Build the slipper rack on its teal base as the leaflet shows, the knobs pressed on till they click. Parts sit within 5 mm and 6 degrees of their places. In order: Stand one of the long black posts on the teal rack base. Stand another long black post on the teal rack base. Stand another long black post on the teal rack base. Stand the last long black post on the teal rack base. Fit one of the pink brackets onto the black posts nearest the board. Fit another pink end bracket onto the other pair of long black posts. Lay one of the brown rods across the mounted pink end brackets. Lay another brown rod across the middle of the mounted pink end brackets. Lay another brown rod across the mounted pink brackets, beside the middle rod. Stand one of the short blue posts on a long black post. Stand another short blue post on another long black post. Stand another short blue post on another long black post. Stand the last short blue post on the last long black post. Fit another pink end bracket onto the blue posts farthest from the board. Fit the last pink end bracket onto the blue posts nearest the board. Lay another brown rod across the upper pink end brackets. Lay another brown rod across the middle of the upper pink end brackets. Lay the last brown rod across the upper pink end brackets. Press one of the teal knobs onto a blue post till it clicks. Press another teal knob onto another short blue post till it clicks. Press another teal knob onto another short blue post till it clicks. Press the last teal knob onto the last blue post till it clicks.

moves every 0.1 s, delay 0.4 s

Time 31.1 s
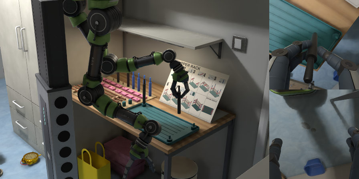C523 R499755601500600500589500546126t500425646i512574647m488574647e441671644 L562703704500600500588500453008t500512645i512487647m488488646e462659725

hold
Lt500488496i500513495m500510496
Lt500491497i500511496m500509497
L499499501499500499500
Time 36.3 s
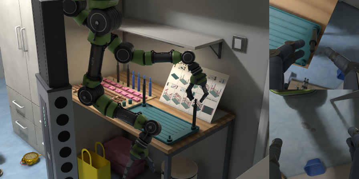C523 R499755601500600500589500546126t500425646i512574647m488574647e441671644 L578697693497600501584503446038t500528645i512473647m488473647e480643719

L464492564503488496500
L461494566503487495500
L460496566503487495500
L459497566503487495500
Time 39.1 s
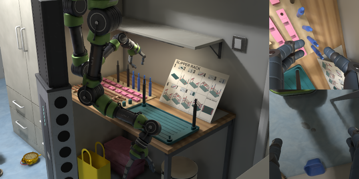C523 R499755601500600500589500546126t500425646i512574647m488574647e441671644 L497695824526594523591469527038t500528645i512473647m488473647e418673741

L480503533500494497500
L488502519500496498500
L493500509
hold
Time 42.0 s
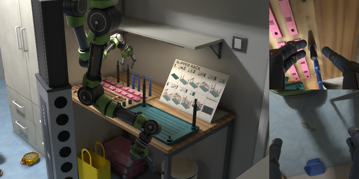C523 R499755601500600500589500546126t500425646i512574647m488574647e441671644 L483712850504600503589495545030t500524645i512477647m488477647e427667764

Lt500495500i500505500m500505500
Lt500495500i500505500m500506500
Lt500495500i500505500
Lt500499500i500501500m500501500
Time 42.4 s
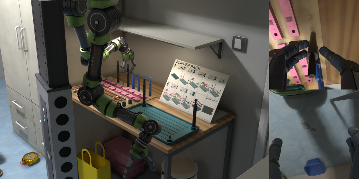C523 R499755601500600500589500546126t500425646i512574647m488574647e441671644 L483719850500600500589500545018t500518646i512483647m488482647e428667765

Lt500493497i500505498m500505498
Lt500487494i500509496m500509496
L499498499t500483492i500513494m500513494
L500490499
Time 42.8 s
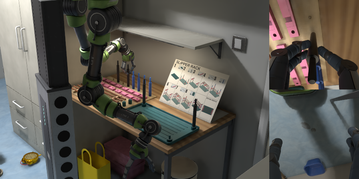C523 R499755601500600500589500546126t500425646i512574647m488574647e441671644 L483720850501600500589499545011t500514646i512486647m488486647e428667765

L500480497500500501500i500513495m500513495
L499475489500502500500
L498475479500504500500
L497476463500507499500
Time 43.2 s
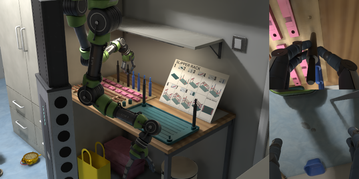C523 R499755601500600500589500546126t500425646i512574647m488574647e441671644 L483719850500600500589500545008t500513645i512488646m488487646e428667765

L497475449500509499500
L498474437500512499500
L500474430500513499500
L503476426500514499500
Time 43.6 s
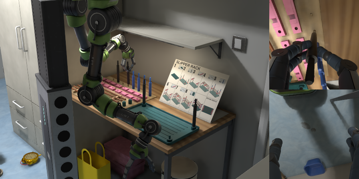C523 R499755601500600500589500546126t500425646i512574647m488574647e441671644 L482712845501600500591499542008t500512645i512487646m488487647e426668761

L506479424500515500500
L509482424500515500500
L511485423500515500500
L514489423500515500500
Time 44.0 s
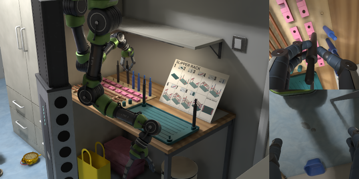C523 R499755601500600500589500546126t500425646i512574647m488574647e441671644 L483704825502600501595498530008t500512645i512487646m488487647e421672748

L516492423500515500500
L519494424499515500500
L521496424499515500500
L522498425499515500500
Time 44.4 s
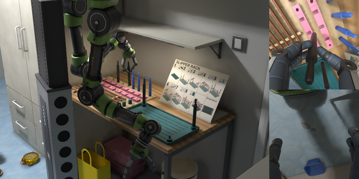C523 R499755601500600500589500546126t500425646i512574647m488574647e441671644 L486700802502600502599498515008t500512645i512487646m488487647e415674737

L523499425499515500500
L523500425499515500500
L524500425499515500500
L524501425499515500500
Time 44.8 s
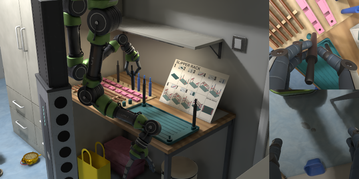C523 R499755601500600500589500546126t500425646i512574647m488574647e441671644 L493698778501600501600499499008t500512645i512487646m488487647e409674731

L525501426499515500500
L526502426499515500500
L527502426499515500500
L527503426499515500500
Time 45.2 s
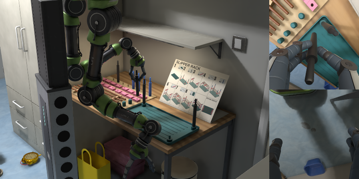C523 R499755601500600500589500546126t500425646i512574647m488574647e441671644 L500698755501600501598499483008t500512645i512487646m488487647e406674731

L528503426499515500500
L528504426499515500500
L528504426499515500500
L528505426500515500500
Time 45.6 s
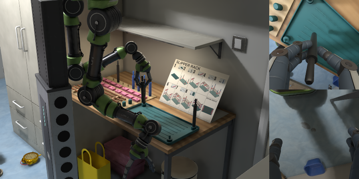C523 R499755601500600500589500546126t500425646i512574647m488574647e441671644 L509699733500600501594500467008t500512645i512487646m488487647e411674733

L528505426499515500500
L529505427499515500500
L529505428499514500500
L529506428499514500500
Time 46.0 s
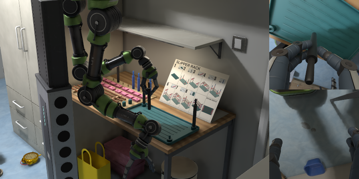C523 R499755601500600500589500546126t500425646i512574647m488574647e441671644 L518701710500600501588500452008t500512645i512487646m488487647e422673731

L529506428499514500500
L528506432499514500500
L525505438499513499500
L520504451499510499500
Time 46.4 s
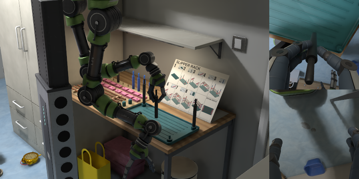C523 R499755601500600500589500546126t500425646i512574647m488574647e441671644 L527703687499600501579501439008t500512645i512487646m488487647e435671725

L514503464499507499500
L508501479
hold
hold
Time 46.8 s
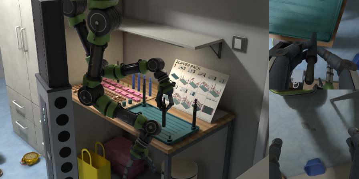C523 R500755601500600500589500546126t500425646i512574647m488574647e441671644 L535705667499600501570501429008t500512645i512487646m488487647e447665716

hold
hold
L499499500500501500500
hold
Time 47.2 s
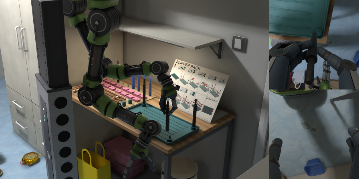C523 R499755601500600500589500546126t500425646i512574647m488574647e441671644 L538705662500600500568500426008t500512645i512487646m488487647e450664713

L502501497
L507505491501500501500t500486494m500514494
L510510487502500502500
L509513488
L506514492
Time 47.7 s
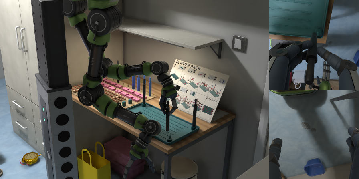C523 R499755601500600500589500546126t500425646i512574647m488574647e441671644 L538705662500600500567500426008t500512645i512487646m488487647e450663713

L502516497
L499516499
L498518501
L498517501
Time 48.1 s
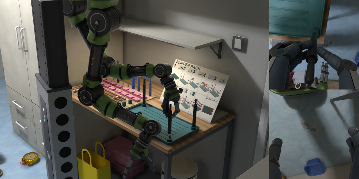C523 R500755601500600500589500546126t500425646i512574647m488574647e441671644 L541709658498600502567503426008t500512645i512488646m488487646e454661710

hold
L499504500
hold
hold
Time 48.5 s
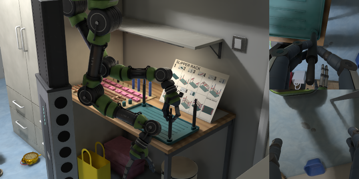C523 R499755601500600500589500546126t500425646i512574647m488574647e441671644 L541714658498600502567503426008t500513645i512488646m488487646e454661710

hold
hold
L499500501
hold
hold
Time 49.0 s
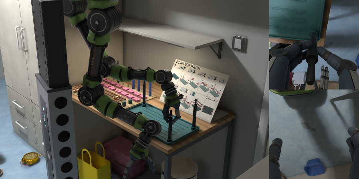C523 R499755601500600500589500546126t500425646i512574647m488574647e441671644 L541716658498600502567503426008t500513645i512488646m488487646e454661710

Lt500493497i500507497m500507497
L499499500t500501500i500501500m500501500
Lt500501500i500498500m500499500
Lt500502500i500497500m500497500
Lt500503500i500496500m500496500
Lt500508500i500492500m500492500
Li500491500m500492500
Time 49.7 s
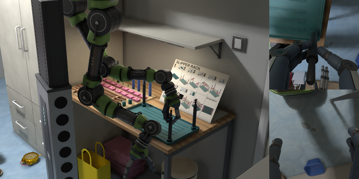C523 R499755601500600500589500546126t500425646i512574647m488574647e441671644 L541716658498600502567503426011t500515645i512487647m488486647e454661710

Li500493500m500495500
L498497500t500501500i500499500m500499500
L499489500m500501500
L499477500t500503500i500499500m500498500
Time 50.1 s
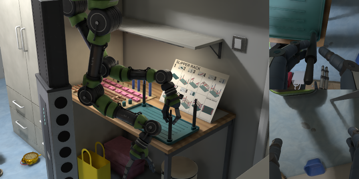C523 R499755601500600500589500546126t500425646i512574647m488574647e441671644 L541716658498600502567503426024t500521645i512480647m488480647e454661710

L500462499
L500452500t500505500i500496500m500496500
L500450501501500500500i500496500m500497500
L499455504t500503500m500497500
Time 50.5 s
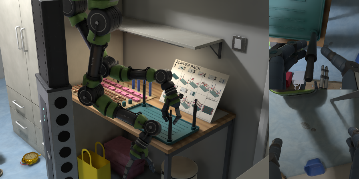C523 R499755601500600500589500546126t500425646i512574647m488574647e441671644 L541713658498600502567503426027t500522645i512478647m488478647e454661710

L496466512501499500500
L493476522501497500500
L488484537501495499500
L484488550502493498500
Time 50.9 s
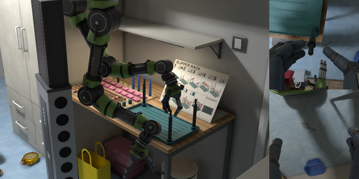C523 R499755601500600500589500546126t500425646i512574647m488574647e441671644 L542699658498600502567503426036t500527645i512474647m488474647e456659709

L480490561502492497500
L478491567502491496500
L476492570502490496500
L475493571502490496500
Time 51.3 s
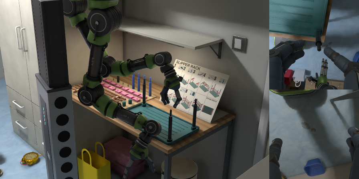C523 R500755601500600500589500546126t500425646i512574647m488574647e441671644 L539693667499600503570503429038t500528645i512473647m488473647e453662713

L474494571503490497500
L474495571503490497500
L473497571503490497500
L473498571502490496500
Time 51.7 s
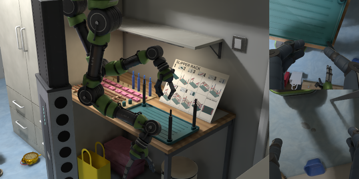C523 R499755601500600500589500546126t500425646i512574647m488574647e441671644 L533690688503600505577501436038t500528645i512473647m488473647e442668722

L472500571502490496500
L472501570502490496500
L472502570503490496500
L472502569503490496500
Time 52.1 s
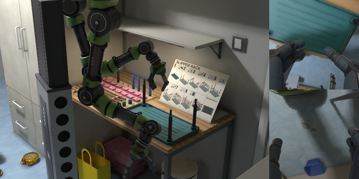C523 R499755601500600500589500546126t500425646i512574647m488574647e441671644 L525689710506600507583499445038t500528645i512473647m488473647e431672729

L471503569503490496500
L471503569502490496500
L471504570502490496500
L471503570502490496500
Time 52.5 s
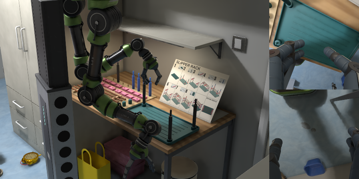C523 R499755601500600500589500546126t500425646i512574647m488574647e441671644 L517690732510599510589496454038t500528645i512473647m488473647e419674733

L471504570502490496500
L471504569502490496500
L472504569502490495500
L472504569502490495500
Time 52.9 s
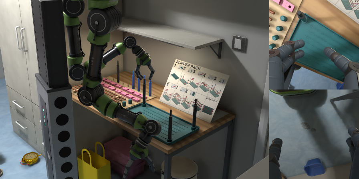C523 R499755601500600500589500546126t500425646i512574647m488574647e441671644 L508691754513598513593493464038t500528645i512473647m488473647e410674732

L472504570502490495500
L472503570502491496500
L472503570502491496500
L472503570501490496500
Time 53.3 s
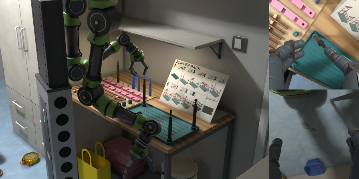C523 R499755601500600500589500546126t500425646i512574647m488574647e441671644 L500692776516597515596488474038t500528645i512473647m488473647e407674729

L472503570501490495500
L472503570501490495500
L472503570501490495500
L472503570501490495500
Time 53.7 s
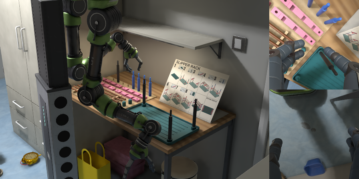C523 R499755601500600500589500546126t500425646i512574647m488574647e441671644 L491693797519596518597484483038t500528645i512473647m488473647e410674731

L472503570501491495500
L472503570501491495500
L472503569501491495500
L472503569501490495500
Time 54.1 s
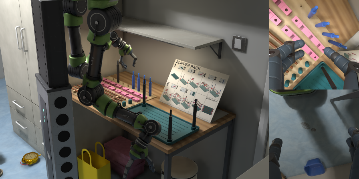C523 R499755601500600500589500546126t500425646i512574647m488574647e441671644 L483694819523595520597478493038t500528645i512473647m488473647e414674738

L472503569501490495500
L472503569501490495500
L473503565501491495500
L476502558501492495500
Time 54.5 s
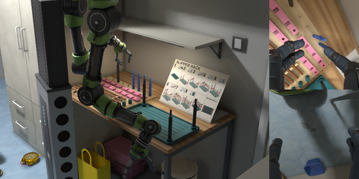C523 R499755601500600500589500546126t500425646i512574647m488574647e441671644 L475696841526594523596473503038t500528645i512473647m488473647e417672749

L481502546500494496500
L486501533500495497500
L491500519
hold
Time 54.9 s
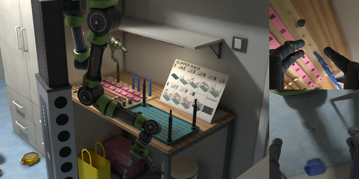C523 R499755601500600500589500546126t500425646i512574647m488574647e441671644 L467697862529592526594468512038t500528645i512473647m488473647e417669763

hold
hold
hold
hold
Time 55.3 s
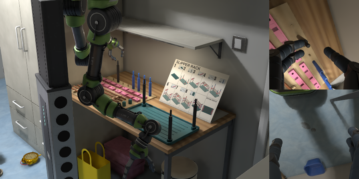C523 R499755601500600500589500546126t500425646i512574647m488574647e441671644 L463698871530592527592465516038t500528645i512473647m488473647e417666769

hold
L500498498
L501498498
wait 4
L500504499498500503500t500499500i500501500m500501500
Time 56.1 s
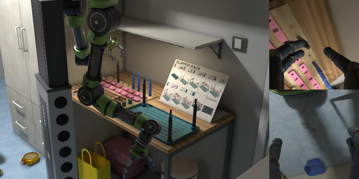C523 R499755601500600500589500546126t500425646i512574647m488574647e441671644 L463697871530592527592465516038t500528645i512473647m488473647e417666769

L500509499495500506500
L501515499492500509500t500495499i500504499m500504499
L500520500489500512500t500498500i500502500m500502500
L500522500488500513500t500495499i500504499m500504499
L501523500487500514500t500501500i500499500m500499500
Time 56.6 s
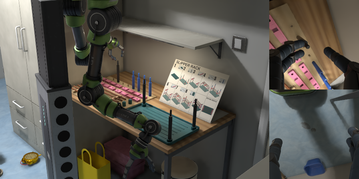C523 R499755601500600500589500546126t500425646i512574647m488574647e441671644 L464698871528592526593467516038t500528645i512473647m488473647e418666770

L500523500488500514500t500496499i500503499m500503499
L500523499488500513500t500501501i500499501m500499501
L500524499490500511500t500497500i500503500m500503500
L500525499493500509500t500499501i500502501m500502501
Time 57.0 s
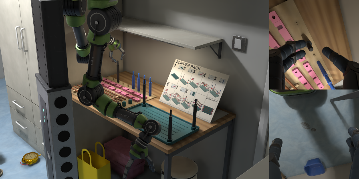C523 R499755601500600500589500546126t500425646i512574647m488574647e441671644 L464705871517597515596480519031t500524645i512476646m488476646e420663776

L500525499496500506500t500496500i500505500m500505500
L500522499498500503500t500496500i500505500m500505500
L500515499t500496500i500505500m500505500
L500508499t500496500i500505500m500505500
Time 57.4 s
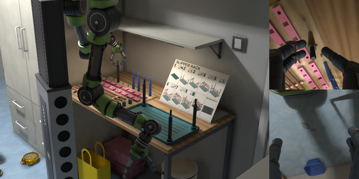C523 R499755601500600500589500546126t500425646i512574647m488574647e441671644 L463713871504600503598496521029t500523645i512477646m488477646e424659782

Lt500496500i500505500m500505500
Lt500496500i500505500m500505500
Lt500496500i500505500m500505500
Lt500501500i500505500m500502500
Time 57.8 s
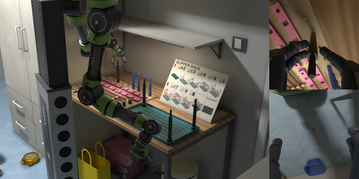C523 R499755601500600500589500546126t500425646i512574647m488574647e441671644 L464719871500600500598500521019t500519645i512483647m488483647e425657784

Lt500495498i500504498m500504498
Lt500489495i500507496m500508496
L499498498t500488495
L499490498
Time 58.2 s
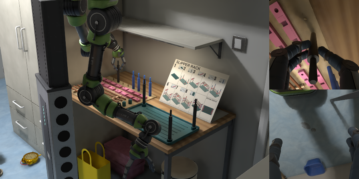C523 R499755601500600500589500546126t500425646i512574647m488574647e441671644 L464720871500600500598500521012t500515646i512487647m488487647e425657784

L500482496i500507497m500508497
L501479490500502500500i500508497
L502480481500505499500t500490496m500509497
L504483466501510499500t500489496
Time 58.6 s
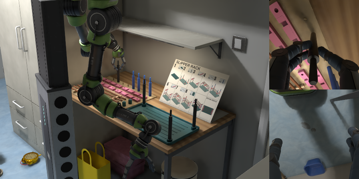C523 R499755601500600500589500546126t500425646i512574647m488574647e441671644 L464720871500600500598500521009t500514644i512488646m488488646e425658784

L506486452501514499500
L508487439501517500500i500509497m500510496
L508489430501519501500t500488495i500510496m500511495
L509490426501521501500t500487494i500511496m500512495
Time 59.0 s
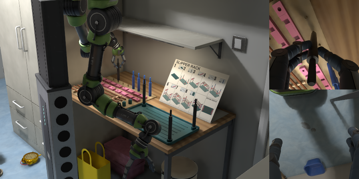C523 R499755601500600500589500546126t500425646i512574647m488574647e441671644 L464714868500600500598500518009t500514644i512488646m488488646e424660780

L508492424500522501500
L508493423500522502500
L508494423499522502500
L508495423499521503500
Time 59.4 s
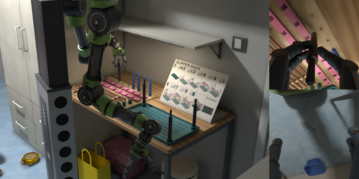C523 R499755601500600500589500546126t500425646i512574647m488574647e441671644 L467711850501600502600499500009t500513644i512488646m488488646e422667765

L508496424499521503500
L507496424499521503500
L507496424498522502500
L506496423498522502500
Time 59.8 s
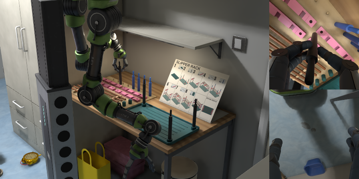C523 R499755601500600500589500546126t500425646i512574647m488574647e441671644 L469709827499600503597501477008t500513644i512488646m488488646e419672750

L505496423498522502500
L504497423498522502500
L503497424498522502500
L501497424498522501500
